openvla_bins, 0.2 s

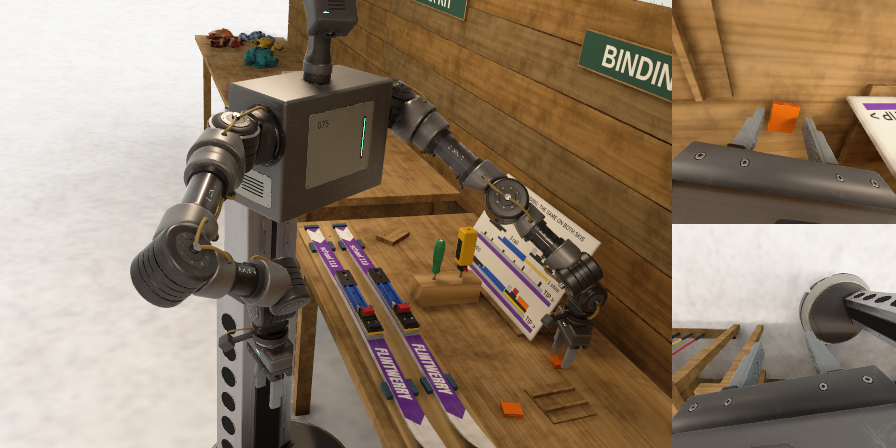R -137 336 1305, -8 90 44, -50 -42 76, 58. L 576 334 1662, -9 83 56, -9 -56 82, 53. Base. Camera 1836, 8 -90 -44

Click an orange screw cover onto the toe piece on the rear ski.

128 128 128 128 128 128 134 127 134 132 128 128 128 122 128 128 128
